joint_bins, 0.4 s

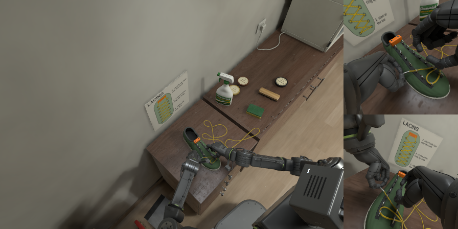R joints 12 19 -43 115 -11 -55 59, 494 -1 115, 36 38 -85, 92 -1 38, 5, tips 14 27 90, 15 52 91, 5 36 62, -8 33 56, -18 33 50. L joints 55 39 -79 98 53 -47 56, 509 53 74, -22 -35 -91, -96 26 13, 0, tips 14 -32 90, 16 -44 92, 5 -36 57, -9 -35 50, -18 -34 46. Torso joints 779. Base. Camera 193 322 1295, 46 -22 -86, -59 -80 -10

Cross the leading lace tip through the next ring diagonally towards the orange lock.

117 123 137 112 115 175 145 14 128 128 128 128 128 128 128 128 128 128 128 128 128 128 128 111 136 139 158 62 108 191 0 128 128 128 128 128 128 128 128 128 128 128 128 128 128 128 128 128 128 128
